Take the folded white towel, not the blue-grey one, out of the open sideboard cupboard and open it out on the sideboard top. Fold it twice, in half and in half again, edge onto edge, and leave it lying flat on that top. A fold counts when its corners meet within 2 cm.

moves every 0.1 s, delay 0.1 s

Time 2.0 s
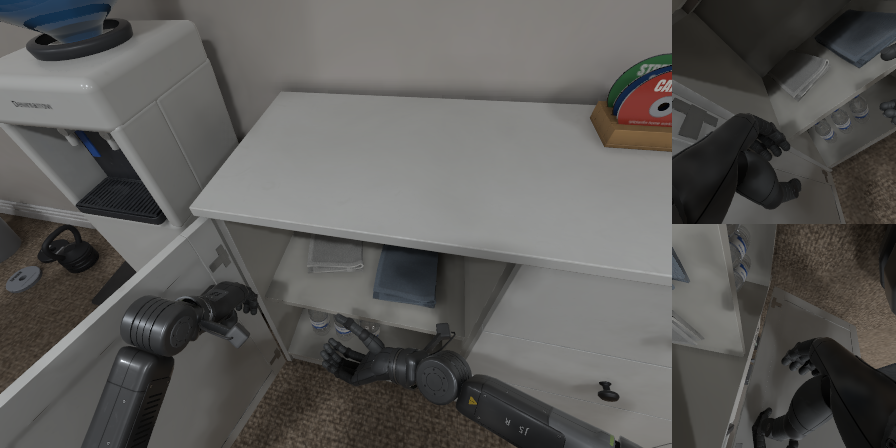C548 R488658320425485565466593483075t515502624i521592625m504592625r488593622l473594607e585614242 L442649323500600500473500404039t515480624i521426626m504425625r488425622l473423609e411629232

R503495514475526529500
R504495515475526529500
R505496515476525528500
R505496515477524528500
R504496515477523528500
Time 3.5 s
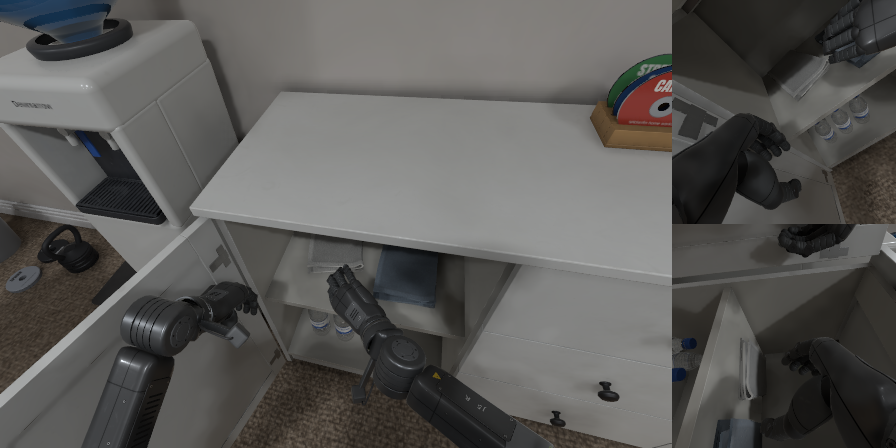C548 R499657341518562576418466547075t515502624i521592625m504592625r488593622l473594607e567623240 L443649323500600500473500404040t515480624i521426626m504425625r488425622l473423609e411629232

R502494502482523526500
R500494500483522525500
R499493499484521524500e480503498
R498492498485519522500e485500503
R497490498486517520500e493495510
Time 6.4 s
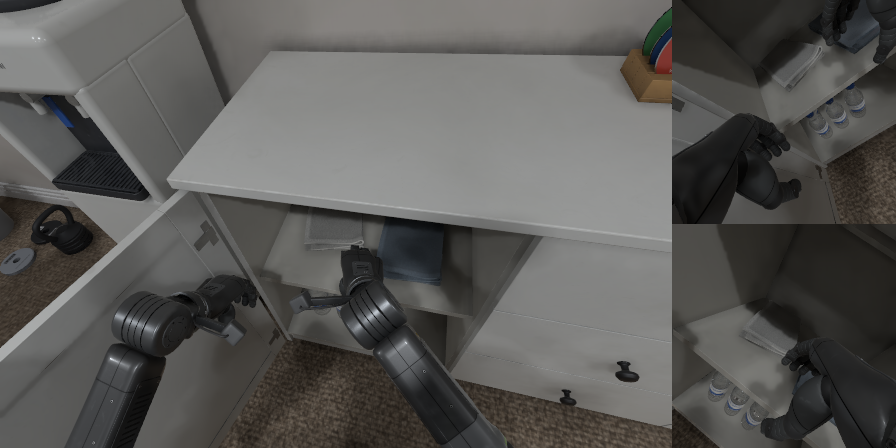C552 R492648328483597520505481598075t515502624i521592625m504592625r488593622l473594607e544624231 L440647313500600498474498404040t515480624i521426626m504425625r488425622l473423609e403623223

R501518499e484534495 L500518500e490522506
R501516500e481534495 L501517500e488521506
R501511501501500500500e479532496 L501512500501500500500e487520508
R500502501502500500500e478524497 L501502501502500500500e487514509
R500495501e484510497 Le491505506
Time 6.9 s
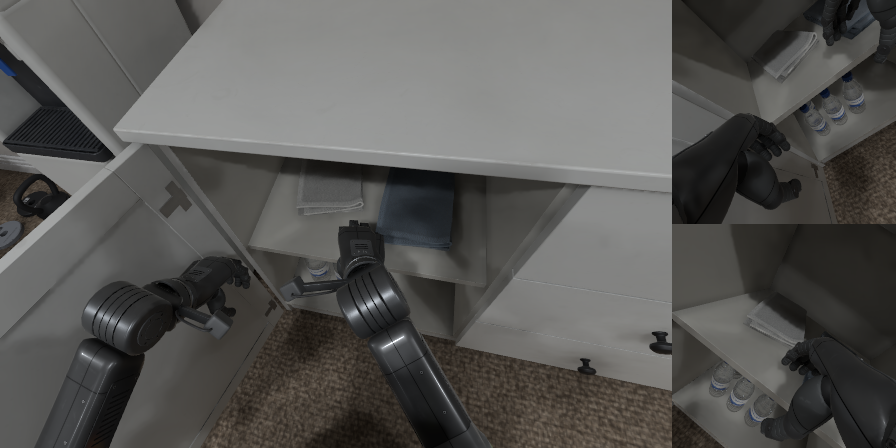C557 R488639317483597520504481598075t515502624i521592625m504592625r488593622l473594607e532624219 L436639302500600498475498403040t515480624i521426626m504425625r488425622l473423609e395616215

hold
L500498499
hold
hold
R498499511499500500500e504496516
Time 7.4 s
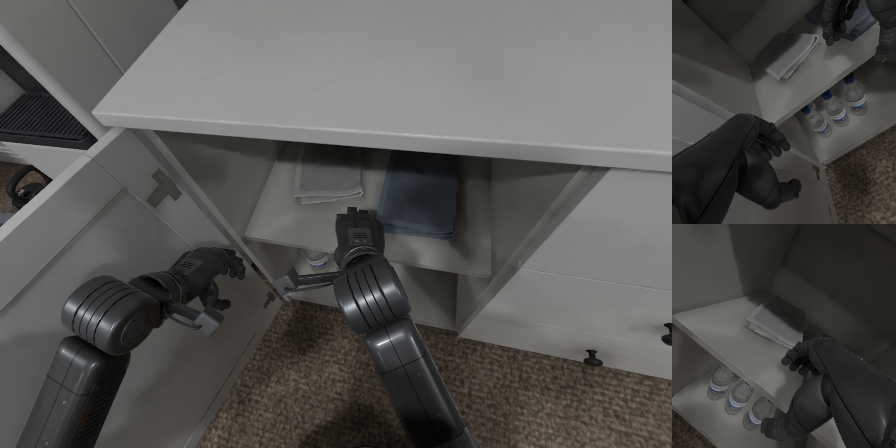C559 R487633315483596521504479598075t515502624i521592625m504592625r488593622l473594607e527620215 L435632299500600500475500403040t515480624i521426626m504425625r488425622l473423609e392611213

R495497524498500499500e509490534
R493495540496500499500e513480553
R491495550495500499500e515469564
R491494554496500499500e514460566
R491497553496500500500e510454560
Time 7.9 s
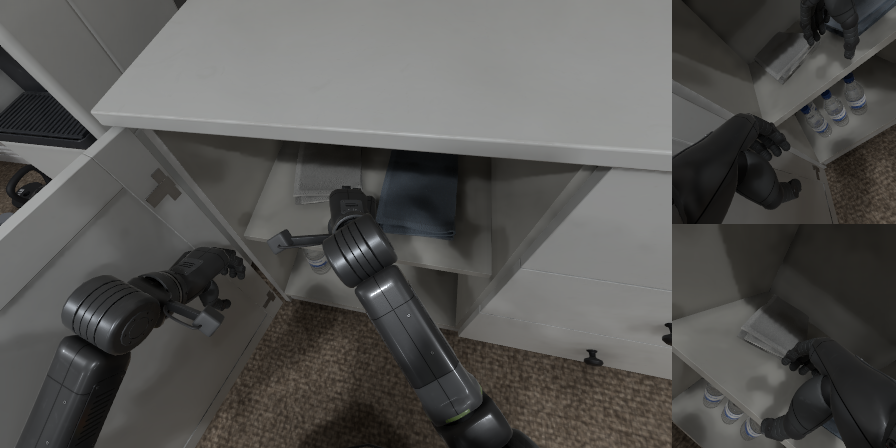C559 R484632329485597516503484599075t515502624i521592625m504592625r488593622l473594607e532613233 L435632299500600500475500403040t515480624i521426626m504425625r488425622l473423609e392611212

R494503547e504455548
R496509541e498458538
R498513533500501500500e493463528
R499515527e488465522
R500515517e489475513
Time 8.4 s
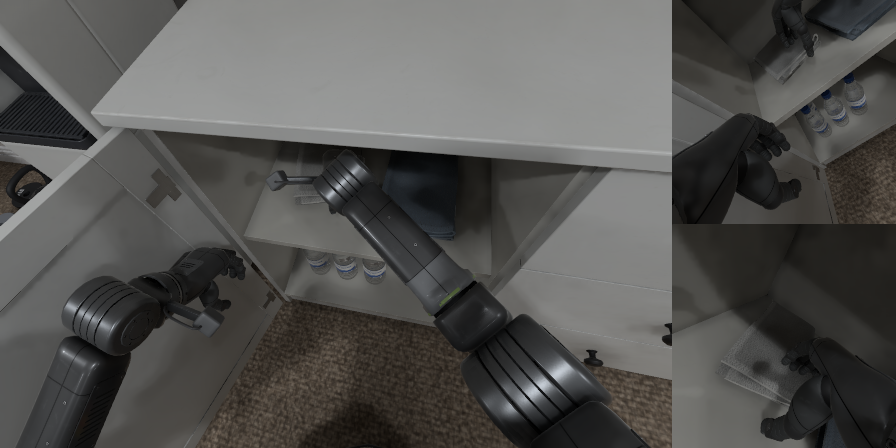C559 R482635352485598512504489599075t515502624i521592625m504592625r488593622l473594607e534591256 L435632299500600500475500403040t515480624i521426626m504425625r488425622l473423609e392611212

R501514506e492486506
R500512500e495494501
R500509499e496496501
R501506498e497497500
Rm500501500
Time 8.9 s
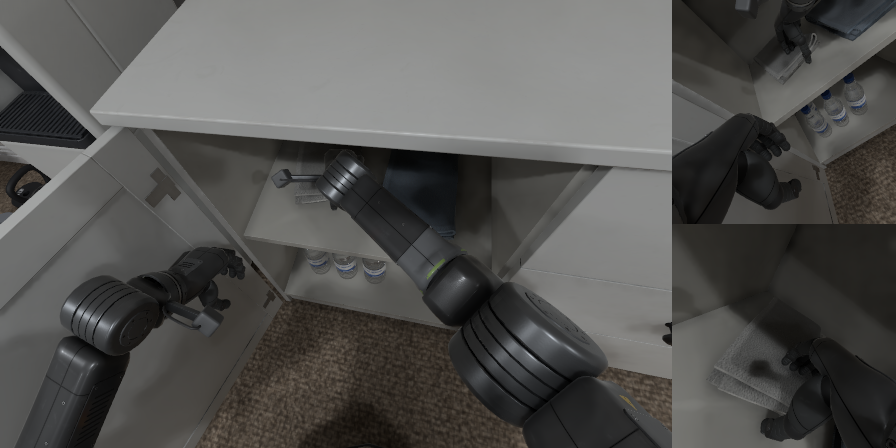C559 R482641357485598513504488599075t515502624i521592625m504592625r488593622l473594607e531584261 L435632299500600500475500403040t515480624i521426626m504425625r488425622l473423609e392611212

hold
hold
R501505492t500500501
R500504485m500501501e514513496
R498504476e523515496
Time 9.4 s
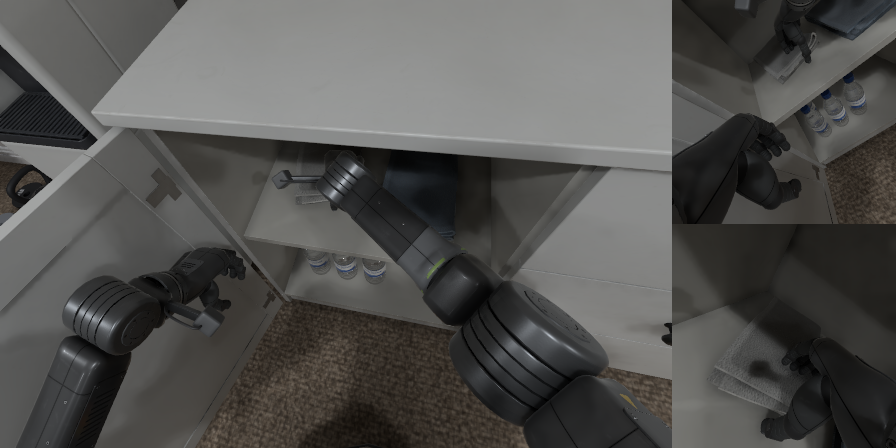C559 R482641357485598513504487599075t515503624i521593625m504593625r488594622l473594607e532584261 L435633299500600500475500403040t515480624i521426626m504425625r488425622l473423609e392611212

R497504469498500500500t500495500i500499501e528514497
R497504466e528510498
R497503465498500501500t501495499m500498500e526504500
R497503465498500501500t501495499i500498500r500498500e522504498
R497503466m500497500e515510494
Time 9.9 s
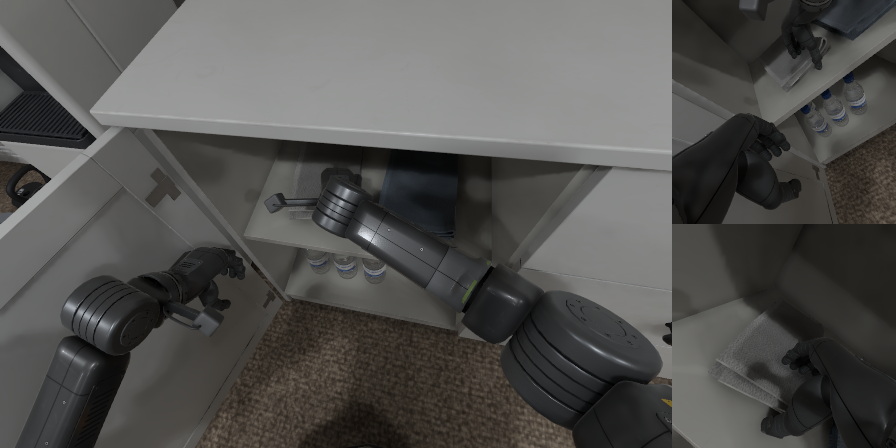C559 R480641343485598512504488599077t515502625i521594626m504594625r488594621l473594607e545589259 L435632299500600500475500403040t515480624i521426626m504425625r488425622l473423609e392611212

R496503469500500500500t499500500i500498500
R497504473503500500500t500502500i500498500m500497500
R498507479508500499500
R500509485514500499500i500498500m500497500
R499510488517500500500
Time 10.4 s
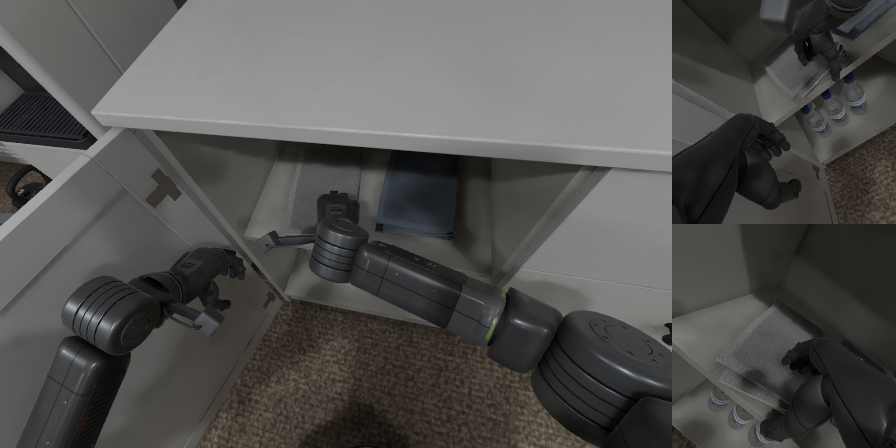C559 R478642331486597518504482598077t515501624i521593625m504593625r488593621l473594607e552595255 L435633299500600500475500403040t515480624i521426626m504425625r488425622l473423609e392611212

R499511489518500500500r499498501
R499510490517500500500m499497501e502516486
R499510490517499500500e501514487
R500509491514499500500m500496501r500497500
R500507493510500500500m500496500
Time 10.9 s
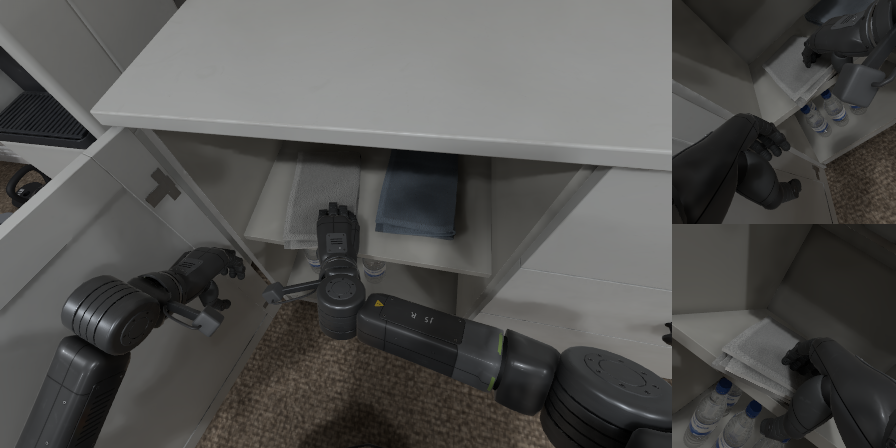C559 R478645328487588545504455589077t515501624i521593625m504593625r487594622l473594607e554603248 L435632299500600500475500403040t515480624i521426626m504425625r488425622l473423609e392611212

R499505495505500500500
hold
Rm500496500
R500502498
Ri501497500r501497500
R500501497t500506500i500494500m500494500r501495500l500489502
R500501496m500495500r500495500
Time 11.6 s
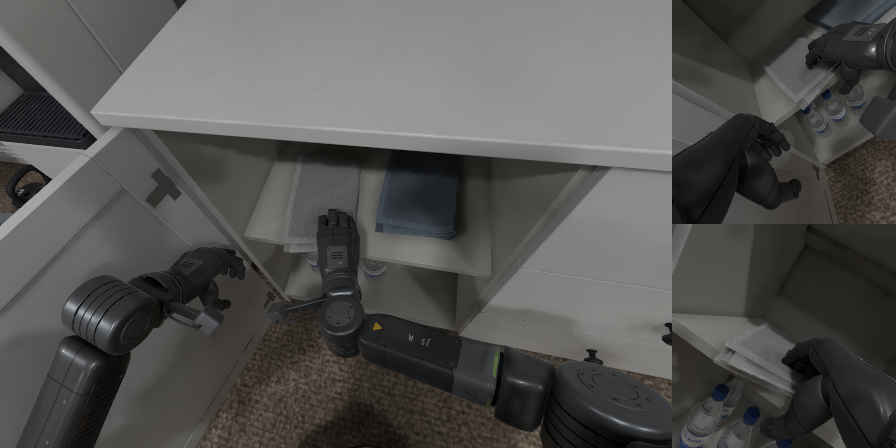C559 R477647326487581557503443582077t515501624i521593625m504593625r487593622l473594607e553606245 L435632299500600500475500403040t515480624i521426626m504425625r488425622l473423609e392611212

R500501495i500494500m500495500r500495500l500491501
R500500495t500505500i500494500m500495500r500495500l500494500
R499500495t500505500i500494500r500495500l500494500
R499500495t500505500i500494500m500495500r500495500l500494500
R499500495t500505500i500494500m500495500r500495500l500494500
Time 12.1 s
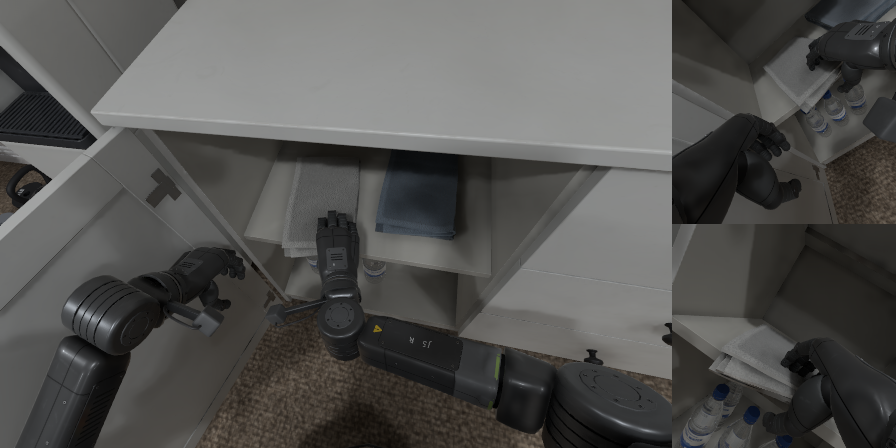C559 R477646325487582556503443582064t515509624i521587625m504589625r487589621l473580609e554606245 L435632299500600500475500403040t515480624i521426626m504425625r488425622l473423609e392611212

R500500495i500494500m500495500r500495500l500494500
R500500495t499504500i500494500m500495500r500495500l500494500
R499500496t499504500m500495500r500495500l500495500
R499500496i500495500m500495500r500495500l500495500
R499499496t500503500i500495500m500495500r500495500l500495500
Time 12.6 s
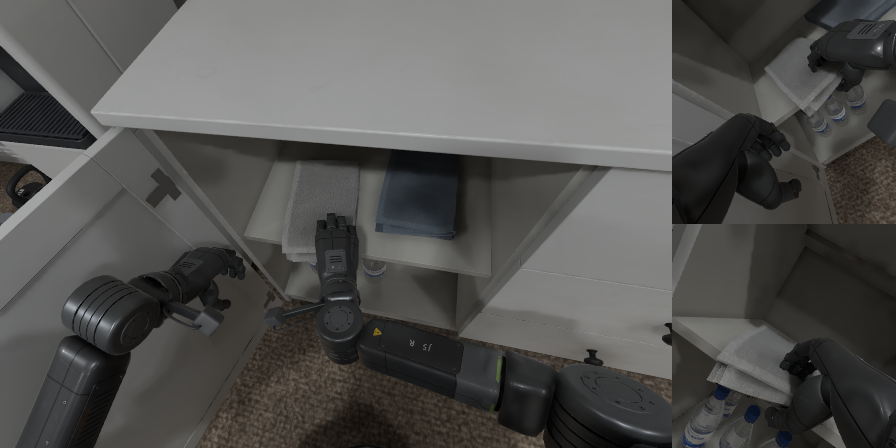C559 R477645324487582556503444582054t515515624i521583625m504585625r487584621l473573609e554606245 L435632299500600500475500403040t515480624i521426626m504425625r488425622l473423609e392611212

R500499495t500504500i500495500m500495500r500495500l500495500
R500499496i500495500m500495500r500495500l500495500
R500500496t500504500i500495500m500495500r500495500l500495500
R500499496t500504500i500495500m500495500r500495500l500495500
R500499496t500504500i500495500m500495500r500495500l500495500
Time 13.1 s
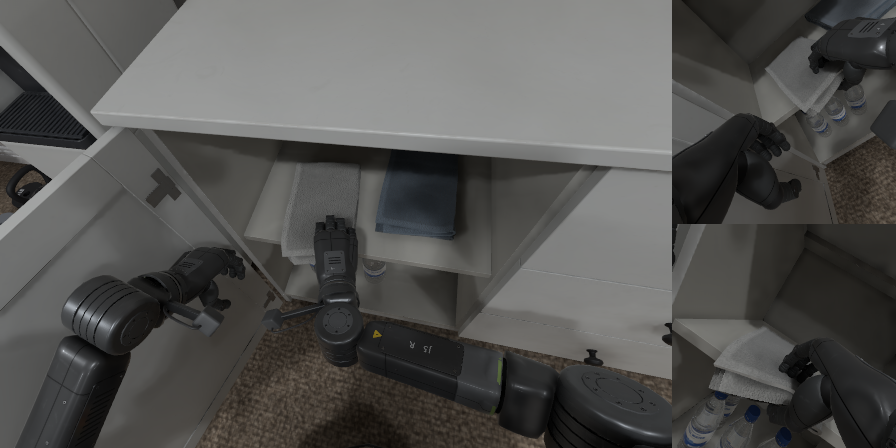C559 R476644323487582556503444583043t515520624i521578625m504579625r487578622l472566609e554606244 L435632299500600500475500403040t515480624i521426626m504425625r488425622l473423609e392611212

R500499496t500504500i500495500m500495500r500495500l500495500
R500499495t500504500i500495500m500495500r500495500l500494500
R500499495t500504500i500495500m500495500r500495500l500494500
R500499496t500504500i500494500m500494500r500495500l500494500
R500499496t500504500i500494500m500494500r500495500l500494500
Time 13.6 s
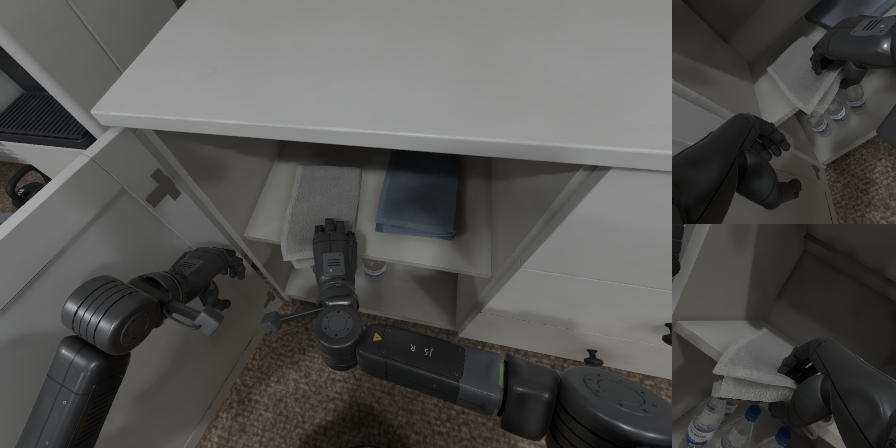C559 R476643322487582556503444583033t515525624i521573626m504574626r487573622l472560610e555607244 L435632299500600500475500403040t515480624i521426626m504425625r488425622l473423609e392611212

R500498496t500504500i500494500m500494500r500494500l500493499
R500498496t500504500i500493500m500494500r500494500l500493499
R500499496t500504500i500493500m500494500r500494500
R500499496t500505500i500492499m500493499r500494500
Rt500505500i500491499m500493499r500494500
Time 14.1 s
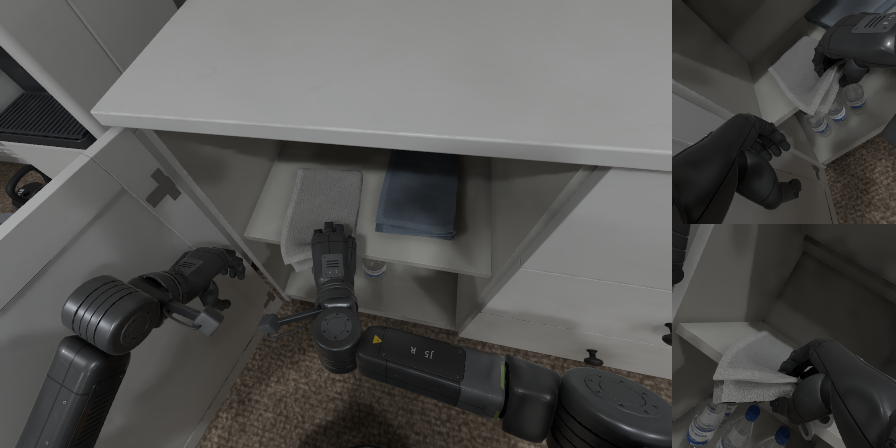C559 R476642320487582556503444583019t515531625i521565626m504566626r487565622l472551609e555607244 L435632299500600500475500403040t515480624i521426626m504425625r488425622l473423609e392611212

R500500498t500505500i500492499m500493499r500493499
Rt500506499i500492499m500494499r500493499l500499500
Rt500507499i500492499m500493499r501493499
Rt500505499i500496499r501493499
R501501498t500509497i499492497m501496498r501493499l500504500
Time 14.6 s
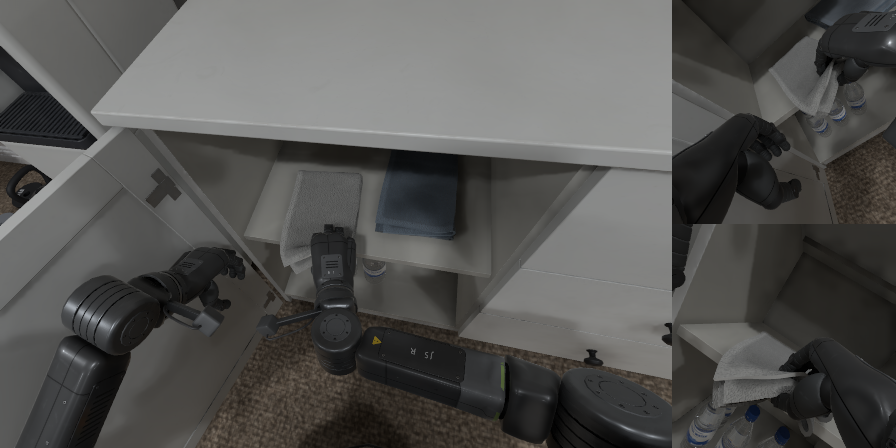C559 R476642320487582556503444583010t515535625i522559627m503561626r487559622l473549609e555607244 L435632299500600500475500403040t515480624i521426626m504425625r488425622l473423609e392611212

Rt502525490i498483494m501492496r501495498l500503500
Rt504538481i498476490m501488494r501493497
Rt505540478i498474488m501487494r501493497
hold
hold
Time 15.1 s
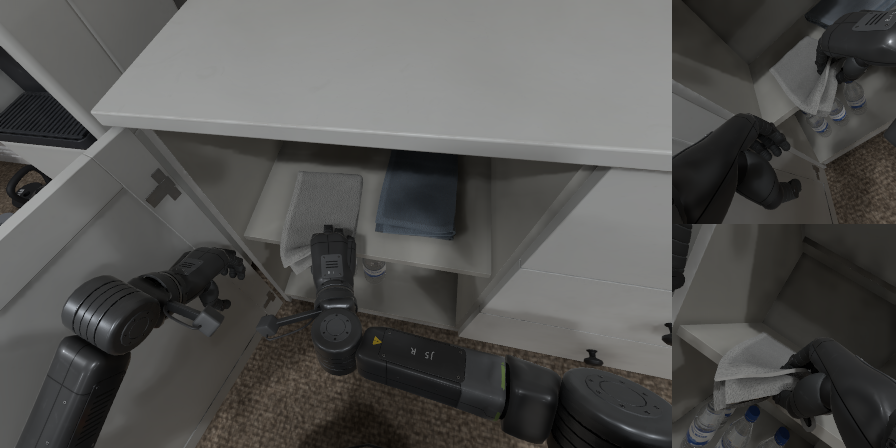C559 R476641320487582556503444583004t515540624i522558627m504559626r488554622l473552609e555607244 L435632299500600500475500403040t515480624i521426626m504425625r488425622l473423609e392611212

hold
R503500493e504499500
R507496485498500500500
R514491474496501499500
R519485466494501498500
R523477464493500497500e528498495
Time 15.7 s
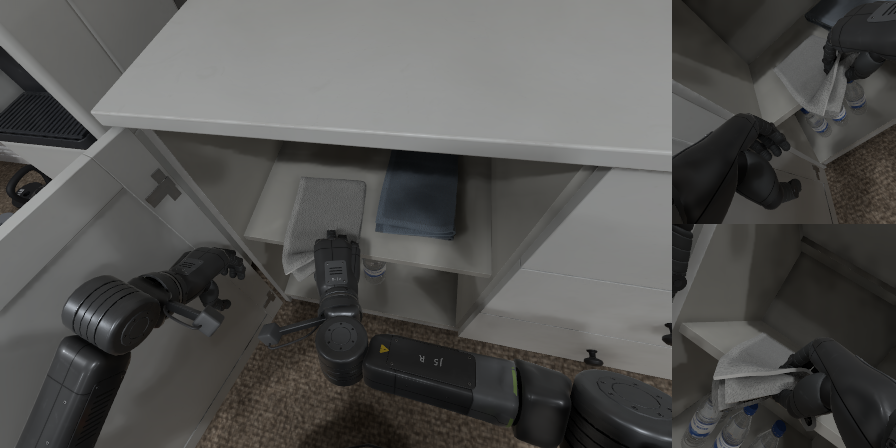C559 R478640314488583554503446584004t516540624i522558627m505559626r488552621l473552609e559607242 L435633299500600500475500403040t515480624i521426626m504425625r488425622l473423609e392611212

R526471466491498496500r500498499
R528466471488497494500
R530462475486497494500e526484507
R529461479487496494500e523481511
R527464481488496494500e519481511
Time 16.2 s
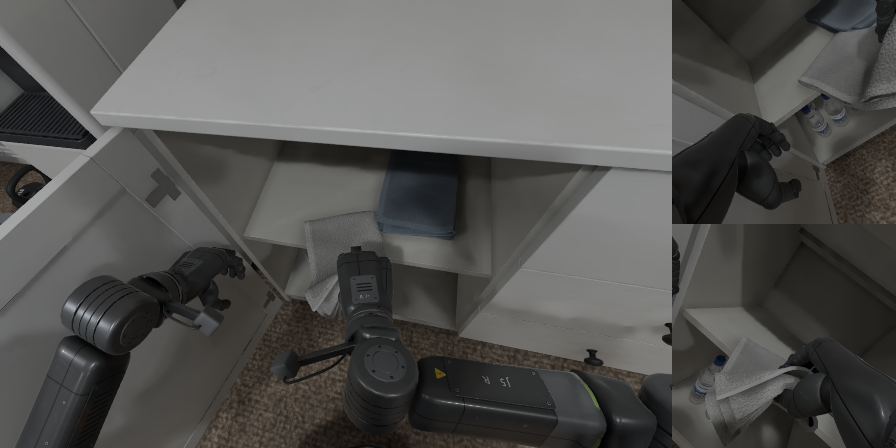C559 R491626298493592538497461592004t516540624i522558627m505559625r488550620l473552609e573603242 L435632299500600500475500403040t515480624i521426626m504425625r488425622l473423609e392611212

R521472485490497495500e512485508
R514481490493498496500e507489506
R507490495
R503495498
hold
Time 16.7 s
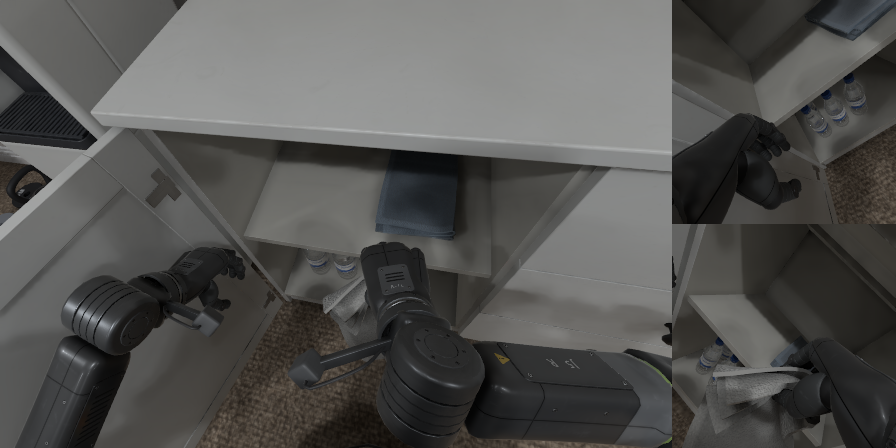C559 R500615291498597525491475596004t516540624i522558626m505558625r488549620l473552609e579597245 L435632299500600500475500403040t515480624i521426626m504425625r488425622l473423609e392611212

hold
hold
hold
hold
hold
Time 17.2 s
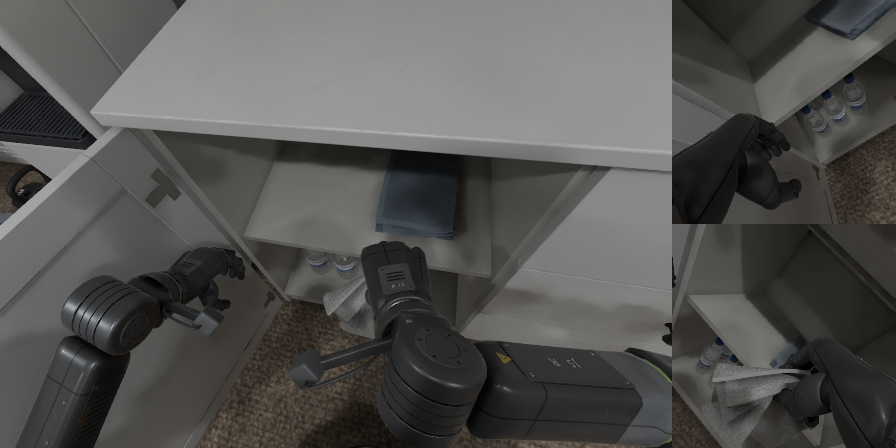C559 R501614291498597524491476597004t516540624i522558626m505558625r488549620l473552609e579597245 L435632299500600500475500403040t515480624i521426626m504425625r488425622l473423609e392611212

R500496499e498502495 L501496499
R500489499e493505485 L501489500501500500500e497489501
R500480499501500500500e489501474 L501480500e496479500
R501473499e487493469 L500473500501500500500e496471500
R501469499501500500500e486487470 L500470499501500500500e497469500
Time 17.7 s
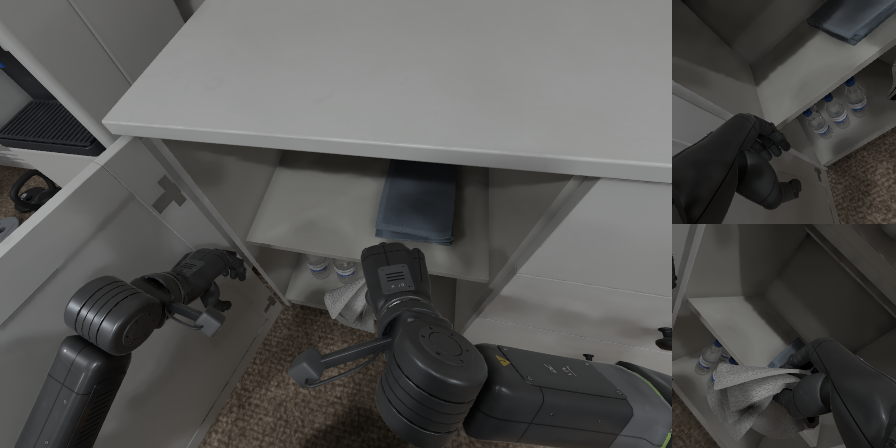C557 R501615294498597525491475596004t516540624i522558626m505558625r488549620l473552609e577603243 L436633302500600501475501403040t515480624i521426626m504425625r488425622l473423609e392612215

R501470500e486485473 L500470499e497469501
R500474500e489482476 L500474500e498471500
R500478499e491479478 L501477500e500472499
R500477499e491478479 L500477499e500472498
R501478499e491478480 L500478498e501473497
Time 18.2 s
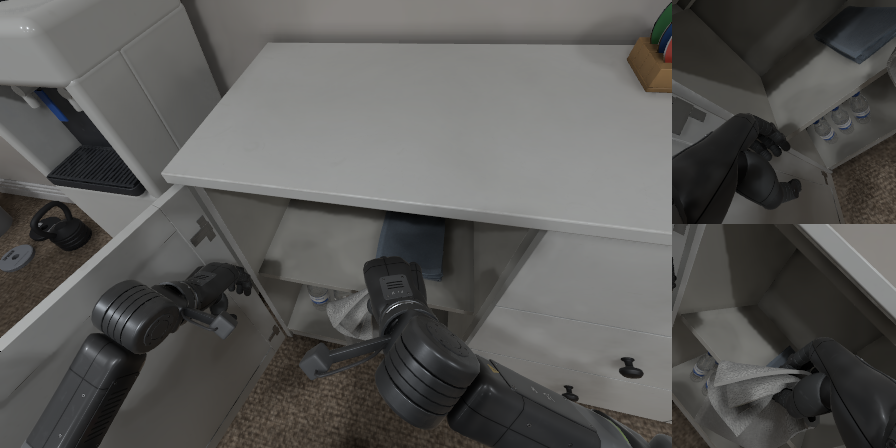C552 R505622306499597525492475596004t516540624i522558626m505558625r488549620l473552609e574615241 L440640315500600502474502404040t515480624i521426626m504425625r488425622l473423609e393617229

R501479499e490479481 L500478499e501474498
R500480499e490480481 L501479499e501474499
R500480499e488480481 L501480499e500474499
R500481499e486482480 L500481499499500500500e500474498
R501485499499500500500e485483479 L500484499e500475498
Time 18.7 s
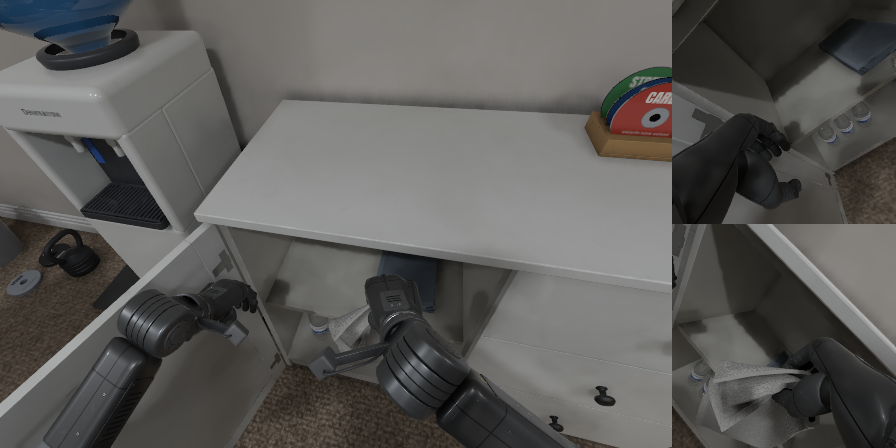C546 R509629317499597525493475596004t516540624i522558626m505558625r488549620l473552609e571622241 L444647327500600501473502404040t515480624i521426626m504425625r488425622l473423609e396621239

R501491499e484488479 L500491498e501479497
R501497499e486497484 L501498498e500489497
R501501499e492502492
hold
L500497500500500501500
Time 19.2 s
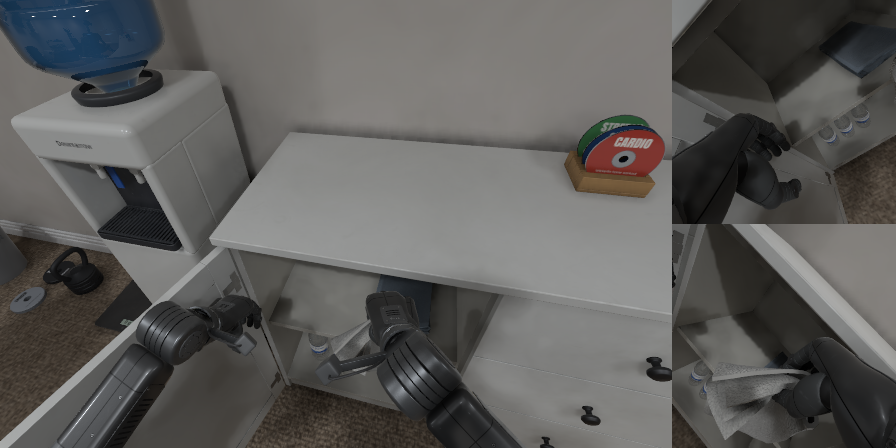C543 R511636323499597524493476597004t516540624i522558626m505558625r488549620l473552609e567628239 L446654333500600500473500404040t515480624i521426626m504425625r488425622l473423609e398624245

hold
L501497499500500500500
hold
hold
hold
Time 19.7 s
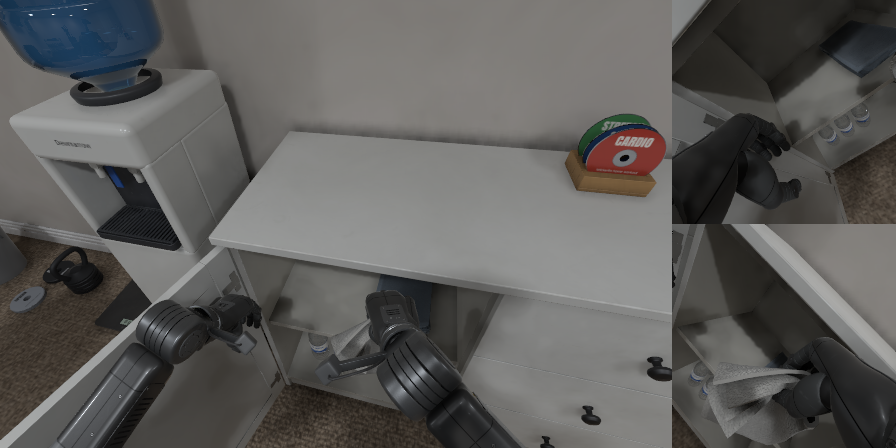C544 R511636323499597524493476597004t516540624i522558626m505558625r488549620l473552609e567628239 L446654333500600500473500404040t515480624i521426626m504425625r488425622l473423609e398624245

hold
R500498499
hold
hold
hold
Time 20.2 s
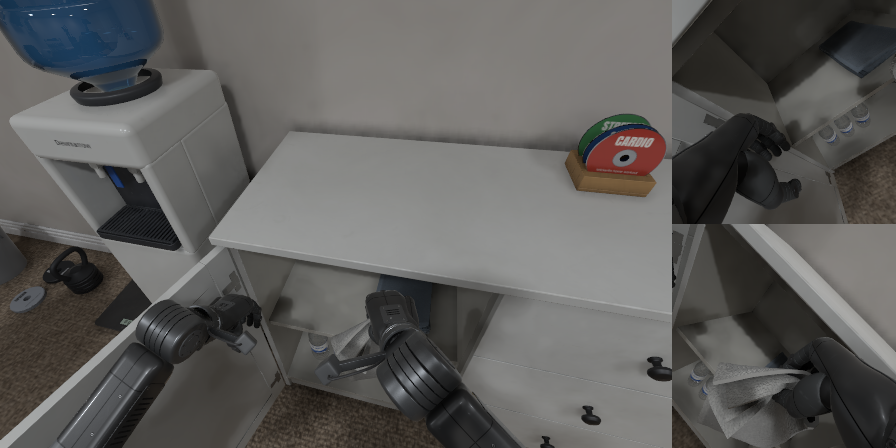C544 R511636323499597524493476597004t516540624i522558626m505558625r488549620l473552609e567628239 L446654333500600500473500404040t515480624i521426626m504425625r488425622l473423609e398624245

hold
hold
hold
hold
hold
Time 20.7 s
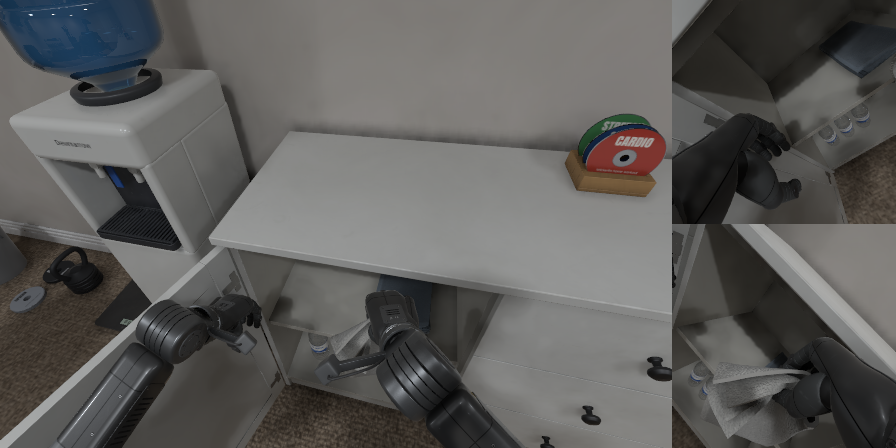C544 R511636323499597524493476597004t516540624i522558626m505558625r488549620l473552609e567628239 L446654333500600500473500404040t515480624i521426626m504425625r488425622l473423609e398624245

hold
hold
hold
hold
hold
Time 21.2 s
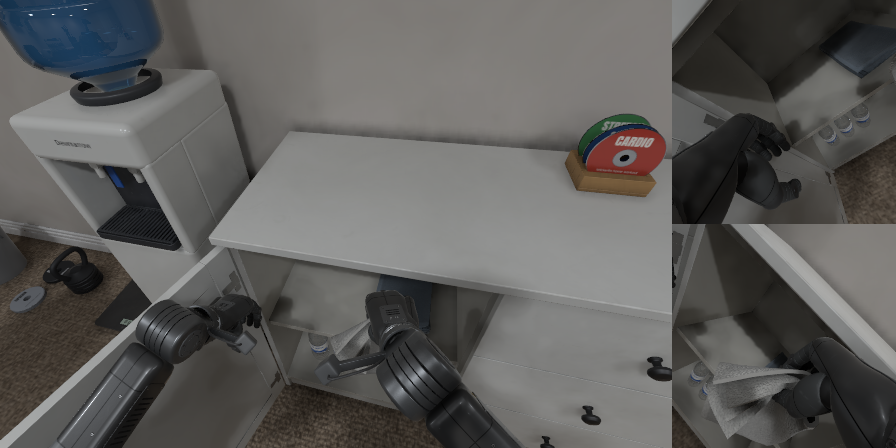C544 R511636323499597524493476597004t516540624i522558626m505558625r488549620l473552609e566628239 L446654333500600500473500404040t515480624i521426626m504425625r488425622l473423609e398624245

R500491497499499500500
R500482494498498500500
R499467489497497500500
R498457486496496500500e497489522
R498449487496495500500e506477535
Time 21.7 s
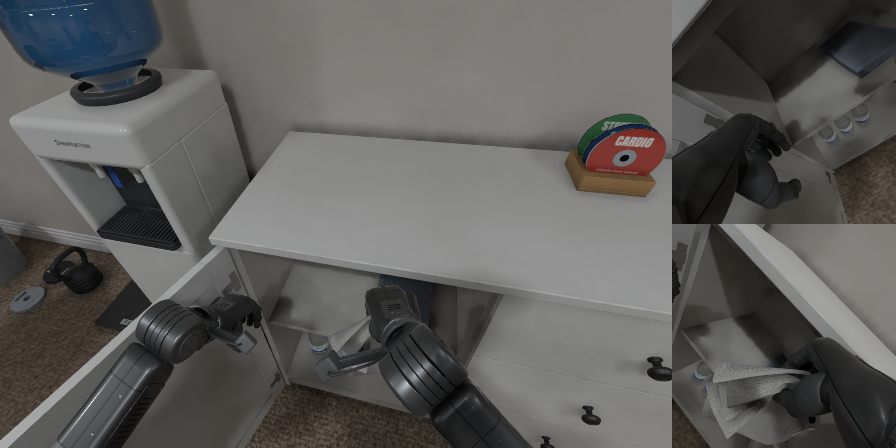C544 R510629321498598522491478597004t516540624i522558626m505558625r488549620l473552609e566627242 L446654333500600500473500404040t515480624i521426626m504425625r488425622l473423609e398623245

R499445491496494500500e516463546
R501443495496494499500e521452551
R502442497496494499500e520445549
R502441499497495499500e519439544
R502441499497495499500e518436537 L500498499
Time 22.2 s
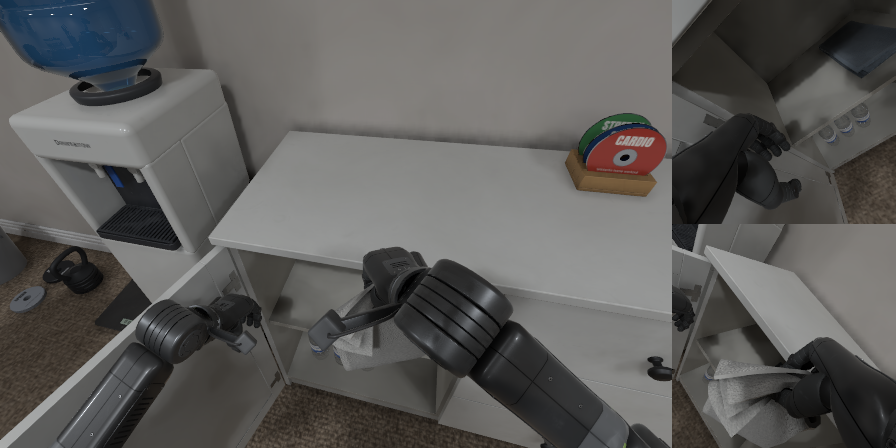C544 R510602317497599516482484597003t516540624i522558626m505558625r488549620l473552609e573608263 L446654332500600500473500404040t515480624i521426626m504425625r488425622l473423609e398623245

R502443500497494500500e518434530
R502445501497493500500e519435522
R505449505498490500500e521441512
R507455508500487501500e517457504
R510463512502484502500e515477498
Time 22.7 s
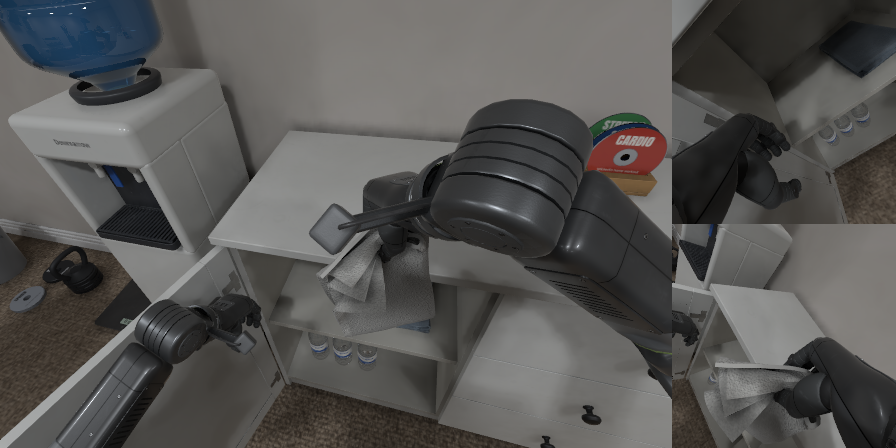C544 R510577317497599511472488595003t516540624i522558626m505558625r488549620l473552609e583575276 L446654332500600500473500404040t515480624i521426626m504425625r488425622l473423609e398623244

R512467516503481503500e512488497
R513469518504480503500
R513471518504481503500
R512472518504481503500
R512475518504481503500
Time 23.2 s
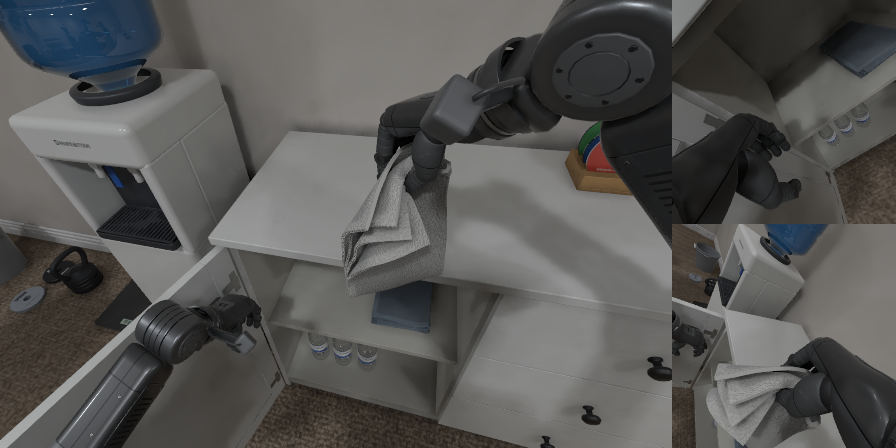C544 R516558326489598513443483580003t517540624i522558627m505558625r488549620l473552609e588567275 L446654332500600500473500404040t515480624i521426626m504425625r488425622l473423609e398623244

R514481522504480503500
R516489525503480503500
R517495528503480503500
R517498529503480503500
R517500529502480503500
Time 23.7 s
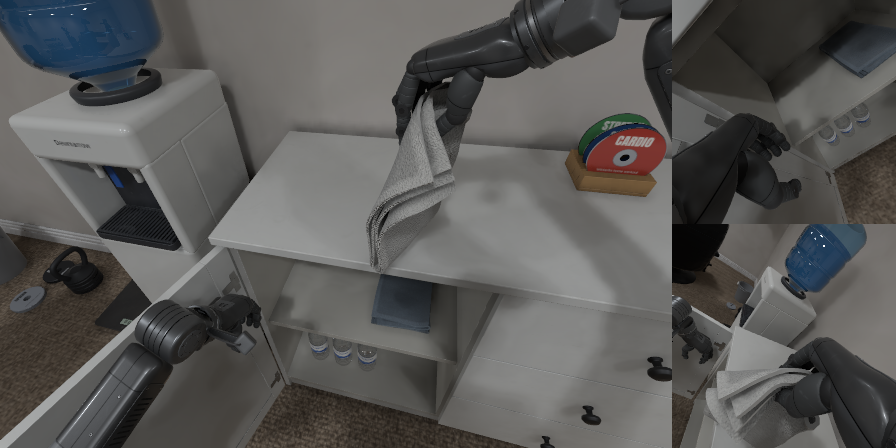C544 R523550338479597513420475555003t517540624i522558627m505558625r488549619l473552609e586563277 L446654332500600500473500404040t515480624i521426626m504425625r488425622l473423609e398623244

R517502528502481503500
R516508523502484502500t503537479
R515517517502488501500
R514528507501493499500
R515536501500497497500
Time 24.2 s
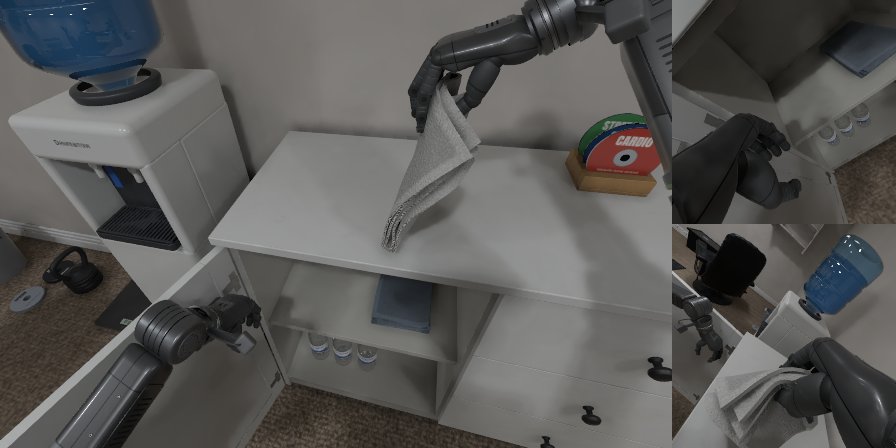C544 R531554351471595508409470528003t518540624i523559627m505558625r488549619l473552609e579557280 L446654332500600500473500404040t515480624i521426626m504425625r488425622l473423609e398623244

R521538496500500498500
R527535495501500501500
R534531494501500503500
R537528494501500504500
R538527494501500504500
